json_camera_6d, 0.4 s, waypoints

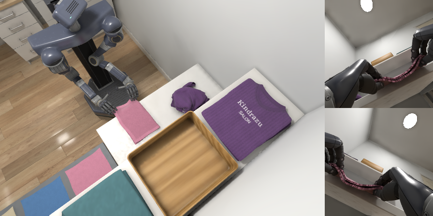R -328 17 1368, 77 60 -21, 2 -35 -94, 1, tips 17 36 126, 25 52 126, 4 53 128, -13 47 122, -28 49 110. L -213 -60 1401, 35 88 -32, -1 34 94, 1, tips 15 -35 125, 21 -51 126, 5 -52 127, -13 -47 121, -28 -49 109. Base. Camera 1286, 0 -37 -93
{"right": {"position": [-0.328, 0.017, 1.368], "rotation": [0.632, -0.720, 0.284, 0.021, -0.351, -0.936], "gripper": 0.001, "thumb": [0.017, 0.036, 0.126], "index": [0.025, 0.052, 0.126], "middle": [0.004, 0.053, 0.128], "ring": [-0.013, 0.047, 0.122], "little": [-0.028, 0.049, 0.110]}, "left": {"position": [-0.213, -0.060, 1.401], "rotation": [-0.937, 0.327, -0.126, -0.006, 0.344, 0.939], "gripper": 0.001, "thumb": [0.015, -0.035, 0.125], "index": [0.021, -0.051, 0.126], "middle": [0.005, -0.052, 0.127], "ring": [-0.013, -0.047, 0.121], "little": [-0.028, -0.049, 0.109]}, "base": [0.000, 0.000, 0.000]}

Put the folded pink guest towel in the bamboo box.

{"right": {"position": [-0.266, 0.058, 1.238], "rotation": [0.638, -0.729, 0.248, 0.113, -0.230, -0.967], "gripper": 0.000, "thumb": [0.018, 0.065, 0.115], "index": [0.020, 0.038, 0.120], "middle": [0.005, 0.042, 0.122], "ring": [-0.013, 0.047, 0.122], "little": [-0.028, 0.049, 0.110]}, "left": {"position": [-0.150, -0.019, 1.269], "rotation": [-0.932, 0.320, -0.168, -0.101, 0.215, 0.971], "gripper": 0.000, "thumb": [0.017, -0.062, 0.115], "index": [0.020, -0.037, 0.120], "middle": [0.005, -0.043, 0.122], "ring": [-0.013, -0.047, 0.121], "little": [-0.028, -0.049, 0.109]}, "base": [0.000, 0.000, 0.000]}
